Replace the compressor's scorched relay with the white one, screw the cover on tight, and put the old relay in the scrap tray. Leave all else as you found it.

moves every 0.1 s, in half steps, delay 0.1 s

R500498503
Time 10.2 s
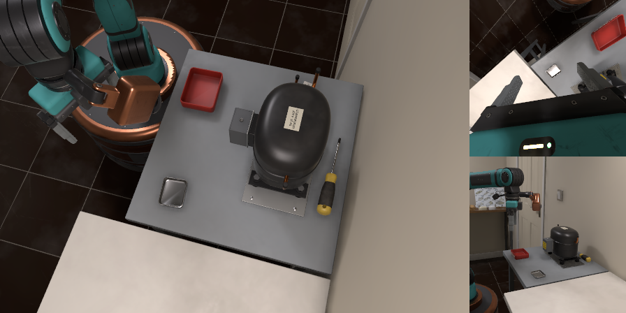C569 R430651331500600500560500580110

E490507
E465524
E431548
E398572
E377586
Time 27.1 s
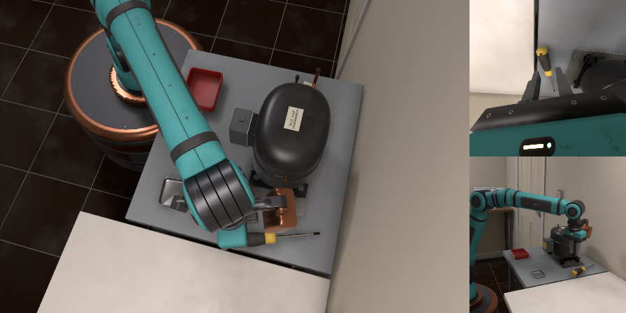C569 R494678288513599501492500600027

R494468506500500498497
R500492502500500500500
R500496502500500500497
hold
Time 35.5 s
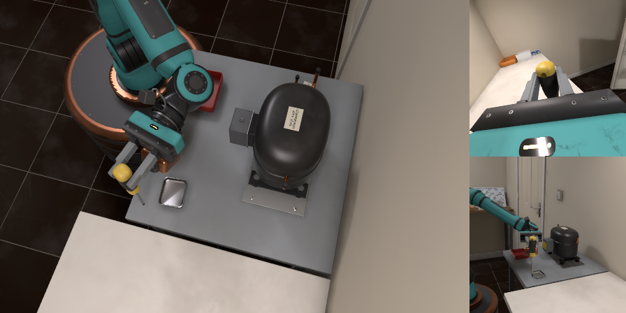C569 R440667304450498413413500550033

hold
R499502503
hold
hold
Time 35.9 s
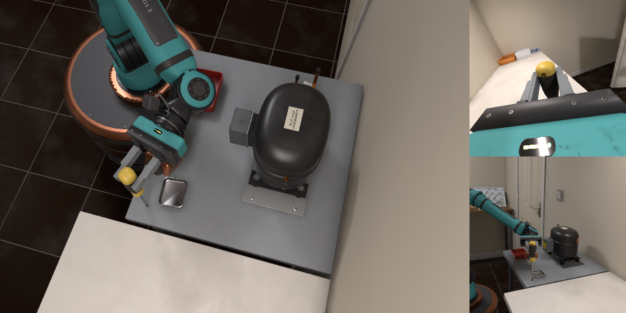C569 R441671304450499413413500550033

R508504514500500500506
R517512525
R528520544502500499500
R534528554507500496506
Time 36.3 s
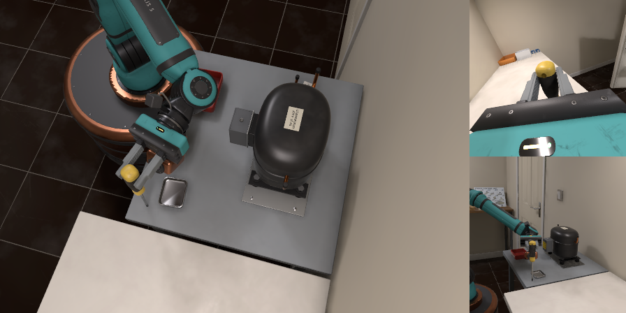C569 R443672307450498414414500550034

R539538563519500489500
R540546569532500479506
R536552567551502468500
R532546563566502459500
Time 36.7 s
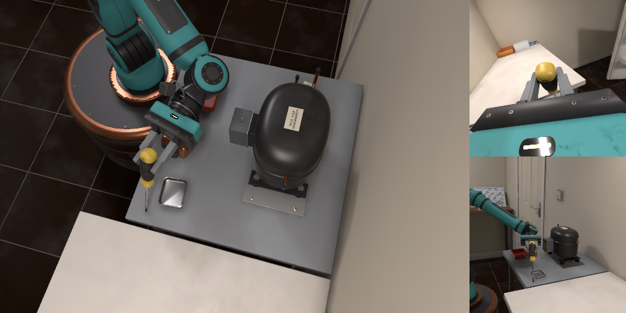C569 R448677316450509414414500550033

R525538550578500455506
R523532538582498451500
R520524530582498451500
R517512525576498452500
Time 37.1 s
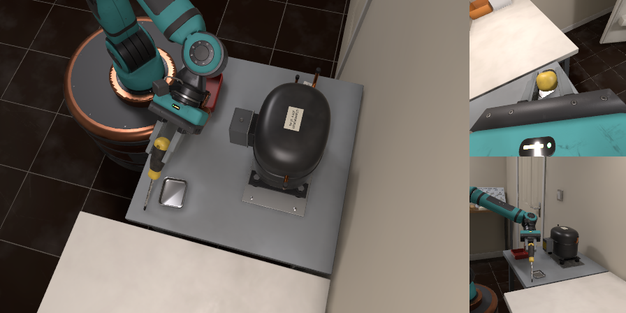C569 R452684324456553427414500551032

R514486520556498465500
R507466512
R503464505
R499474503503500498500
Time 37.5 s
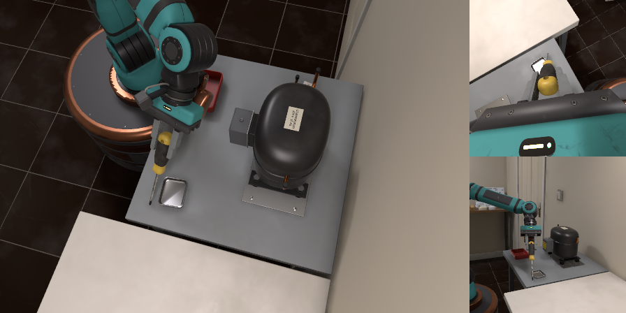C569 R454682326469579447414500550032

hold
hold
hold
hold
R512480512504524495490
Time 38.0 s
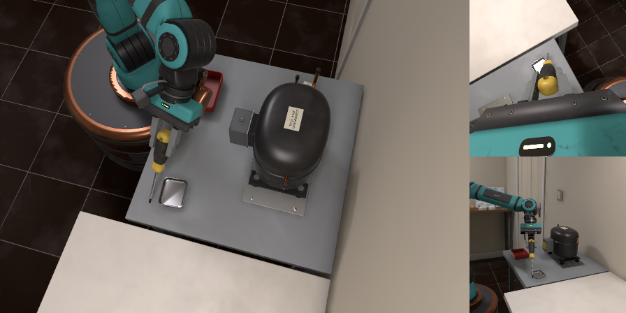C569 R454681326469579447414500551032

R526460520511550491500
R548434532519584481500
R564416541521608475500
R578402548521624467500
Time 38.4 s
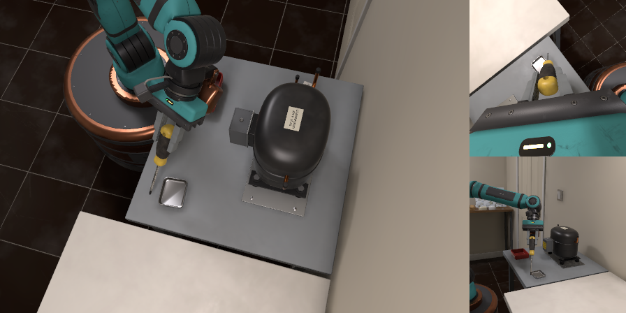C569 R459674329462584462431501572031

R586394552518632463500
R591392551511636460500
R594390547503636459500
R595390544496638459500
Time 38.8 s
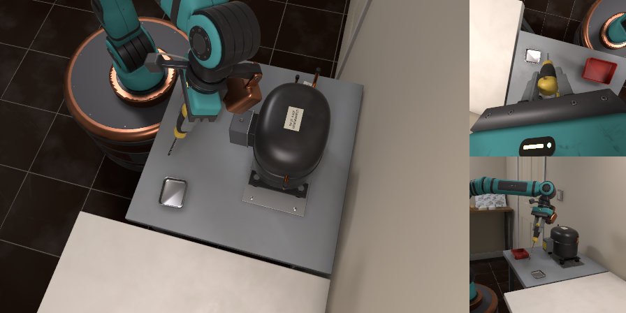C569 R472659337466594497496502600031

R596390539488636461500
R595390535481634463500
R591398531476628467500
R572430523478604476500
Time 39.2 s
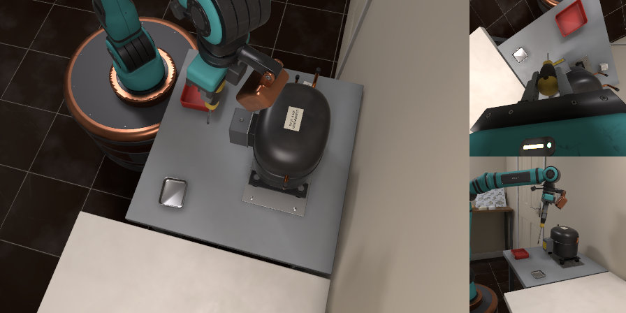C569 R485644342486599507557502582031

R551466517483574483500
R526492509491540491500
R513500505496518495500
hold
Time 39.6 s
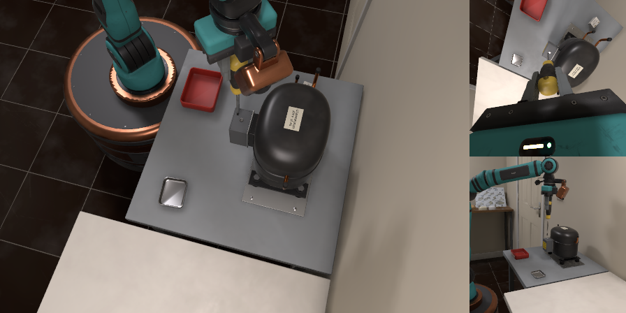C569 R495636345499600500589500546031

hold
hold
R500500504500544500500
R502500505500590500500
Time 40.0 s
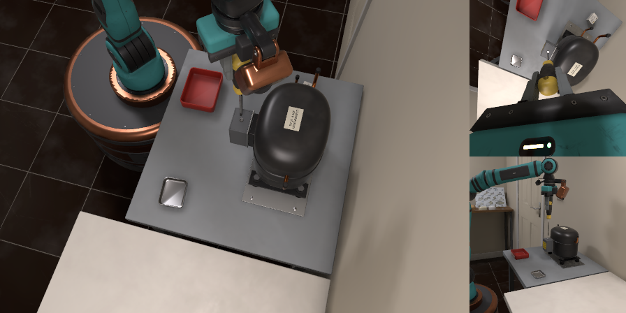C569 R496636345500600500590500543031

R502502505500628500500
R503502503500640500500
R502504502500644500500
R502504500498644500500
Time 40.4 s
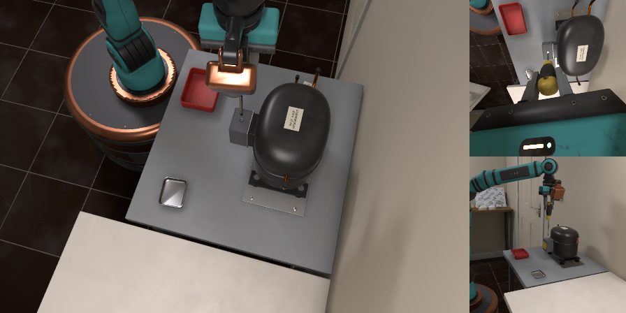C569 R496637345500600500598500479031

R502502499499644503500
R502502499500644500500
R502502499500646500500
R500504497500646500500
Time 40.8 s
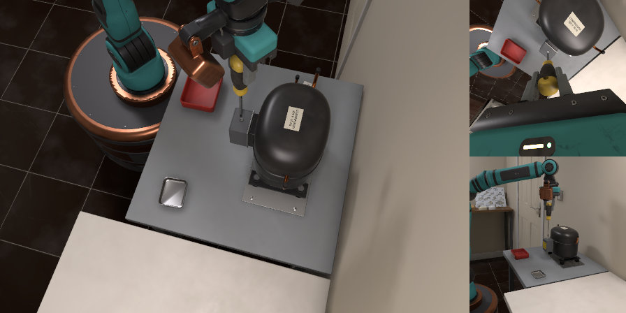C569 R497638345500600499554500416031

R498502499500634500500
R498504499500614500500
R500502500500580500500
R500502500500546500500
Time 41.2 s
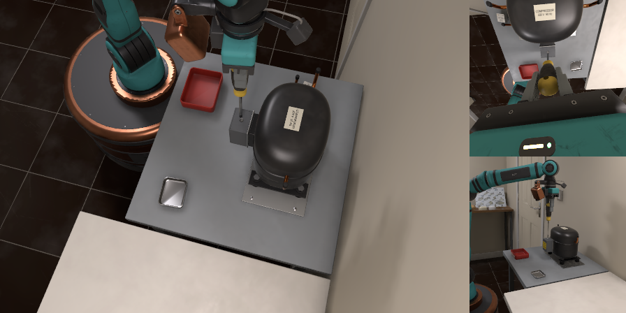C569 R497639344499600500485500401031

hold
R499498502
R499496502500502500500
hold
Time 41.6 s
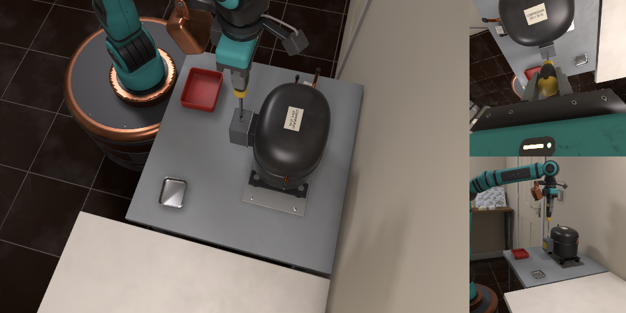C569 R497639344499600500471500404031

hold
R499500502
R498504501499502498500
R498510501
R498516501499498498500
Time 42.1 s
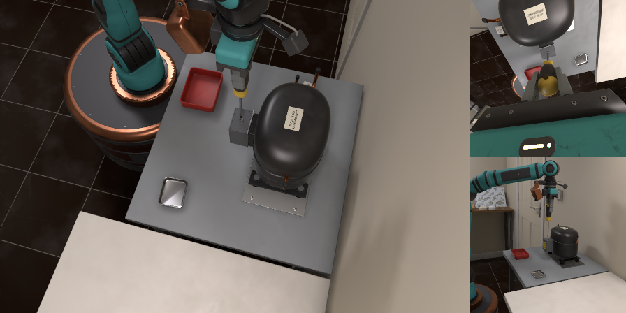C569 R497639344499600500471500404031

R499512503500484500500
R499506504500464500500
R499504504500426500500
R499504506500390500500
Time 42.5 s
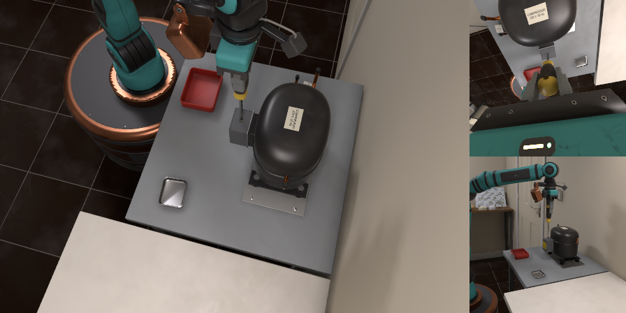C569 R497641344500600500477500403031

R499504506500364500500
R498504506500350500500
R497504505500346500500
R496502505500346500500
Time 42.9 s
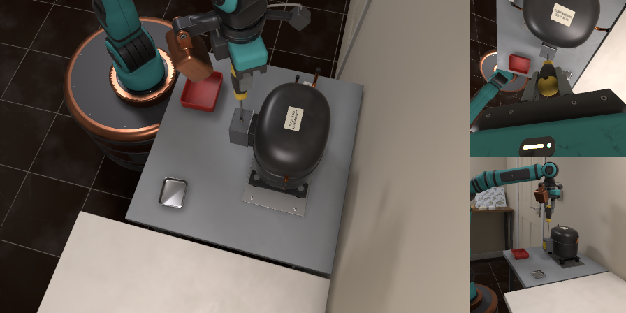C569 R497641345500600500549500413031

R497504505500350500500
R496504504499352501500
R495504503498354501500
R494502502499354498500
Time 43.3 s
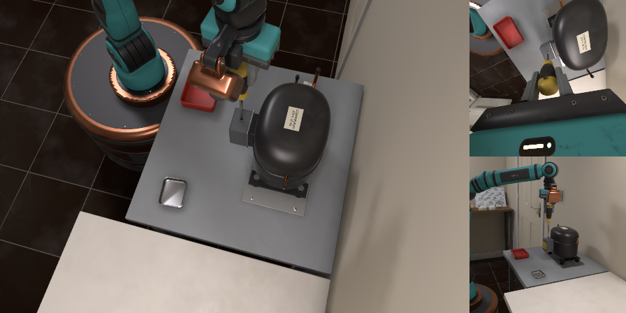C569 R497641345500600500595500468031

R494502501500354500500
R494502500500354500500
R496504501498354499500
R496504500498354499500
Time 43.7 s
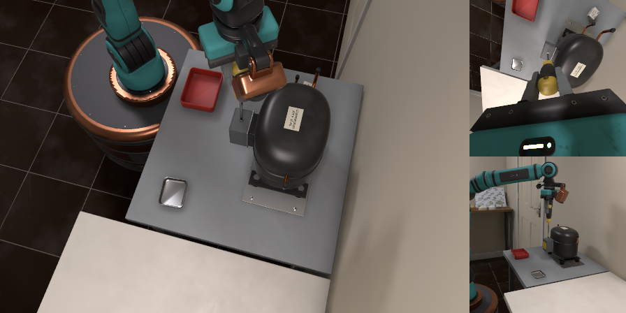C569 R496641345500600500589500545031

R496504499498354499500
R497504497500354500500
R498502496500354500500
R501504497500354500500
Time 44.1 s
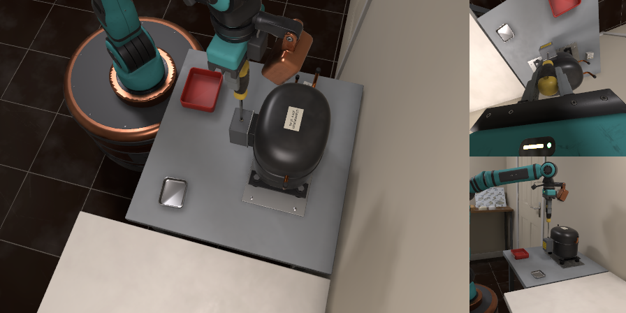C569 R495641345501600500530500595031

R502504498500354500500
R502504498500352500500
R502502499500350500500
R503502499500348500500
